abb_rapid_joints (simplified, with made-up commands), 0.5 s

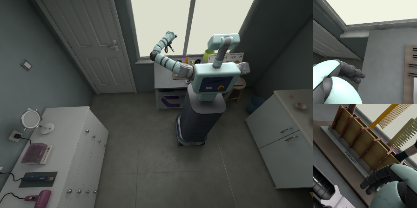R joints 41 32 -72 107 33 -78 100, 387 -14 828, -4 16 -99, 97 23 0, 47, tips 13 9 104, 18 69 106, 3 69 105. L joints 72 73 -52 96 121 -115 128, 504 309 1133, -19 -41 -89, -60 -68 43, 81, tips 13 9 104, 17 -88 105, 3 -88 105. Torso joints 326. Base. Camera -789 454 1996, 57 2 -82, -2 -100 -4
T_ROB_R: MoveAbsJ [40.5,31.9,-72.5,107.4,32.8,-77.5,100.3], v10, fine, tool0;
T_ROB_R: g_MoveTo 47.2;
T_ROB_R: Set_thumb [12.8,9.4,104.4];
T_ROB_R: Set_index [18.1,69.3,105.5];
T_ROB_R: Set_middle [3.4,69.0,105.1];
T_ROB_L: MoveAbsJ [71.5,73.1,-51.7,95.8,120.9,-115.4,128.1], v10, fine, tool0;
T_ROB_L: g_MoveTo 80.6;
T_ROB_L: Set_thumb [12.6,9.0,103.7];
T_ROB_L: Set_index [17.5,-87.8,104.7];
T_ROB_L: Set_middle [3.0,-87.6,105.5];
Set_torso [325.7];
Set_base [0.0,0.0,0.0];

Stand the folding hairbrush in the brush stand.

T_ROB_R: MoveAbsJ [39.9,31.4,-72.9,106.2,31.4,-76.3,100.2], v20, fine, tool0;
T_ROB_R: g_MoveTo 47.5;
T_ROB_R: Set_thumb [12.8,9.1,104.4];
T_ROB_R: Set_index [18.1,69.5,105.5];
T_ROB_R: Set_middle [3.4,69.6,105.1];
T_ROB_L: Set_thumb [12.9,8.9,103.3];
T_ROB_L: Set_index [18.3,-88.7,104.3];
T_ROB_L: Set_middle [3.1,-87.8,105.5];
Set_base [0.0,0.2,0.0];
